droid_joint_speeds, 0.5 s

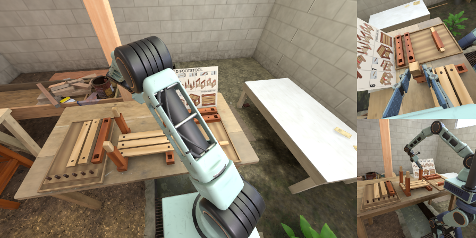R joints -33 47 -4 77 -30 79 132, 544 132 934, 1 -61 -79, -100 0 -1, 40. Torso joints 323. Base. Camera -3 123 1456, 65 -10 -75, -15 -99 0

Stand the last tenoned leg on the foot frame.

[-0.06, 0.01, 0.01, -0.15, 0.03, 0.16, -0.02, 0.71, 0.002, 0.000, 0.000, 0.000]
